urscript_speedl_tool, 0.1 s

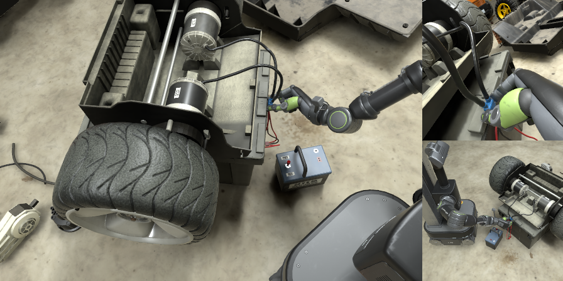R 94 802 545, -93 37 3, 11 17 98, 9, tips 15 32 114, 19 64 113, 7 50 64, -12 47 57, -26 45 53. Camera 1119, -9 88 47, 99 10 0

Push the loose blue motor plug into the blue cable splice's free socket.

speedl(in_tool([0.004, -0.002, -0.006, 0.00, 0.00, 0.00]), a=5)
rq_move(255)
set_thumb([0.000, 0.000, 0.000])
set_index([0.000, 0.000, 0.000])
set_middle([0.000, 0.000, 0.000])
set_ring([0.000, 0.000, 0.000])
set_little([0.000, 0.000, 0.000])
